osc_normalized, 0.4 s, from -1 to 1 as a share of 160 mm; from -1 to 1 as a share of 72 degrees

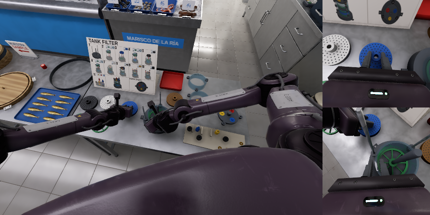R 431 -56 71, 51 26 -82, 44 -90 -1, 20. L 581 45 30, 63 -33 -71, -47 -88 0, 27. Base. Head -17 58. Camera 122 -20 710, 50 -15 -85, -29 -96 0

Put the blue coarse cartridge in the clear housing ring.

[-0.212, -0.123, 0.314, 0.000, 0.000, 0.000, 0.64, 0.000, -0.004, 0.184, 0.000, 0.000, 0.000, 0.66, 0.000, 0.000, 0.000, 0.000, 0.000]
